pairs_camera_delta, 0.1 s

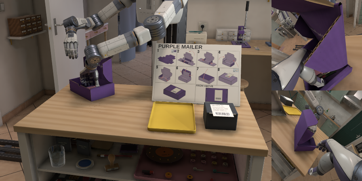R -351 -202 1662, 10 98 19, 10 18 -98, 78, tips 15 0 124, 21 93 125, 4 93 125, -12 94 122, -28 95 107. L -221 -24 1494, 10 91 39, 51 29 -81, 88, tips 15 5 124, 20 -98 126, 4 -98 125, -13 -99 121, -28 -97 106. Base. Camera 541, -1 -94 -34

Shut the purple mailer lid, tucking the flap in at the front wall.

R: position x=+8 y=-3 z=-9 rotation rx=+0.0 ry=+2.8 rz=+1.0 grip=+1 thumb thumb_x=+0 thumb_y=+0 thumb_z=+0 index index_x=-1 index_y=+1 index_z=+0 middle middle_x=+0 middle_y=+0 middle_z=+0 ring ring_x=+0 ring_y=+0 ring_z=+0 little little_x=+0 little_y=+0 little_z=+0 | L: position x=-2 y=-34 z=-29 rotation rx=+0.0 ry=+0.0 rz=+0.1 grip=+1 thumb thumb_x=+0 thumb_y=+1 thumb_z=+1 index index_x=+0 index_y=+0 index_z=+0 middle middle_x=+0 middle_y=-1 middle_z=+1 ring ring_x=+0 ring_y=+0 ring_z=+0 little little_x=+0 little_y=-2 little_z=-1 | base forward=+0 left=+0 turn_left=+0.0
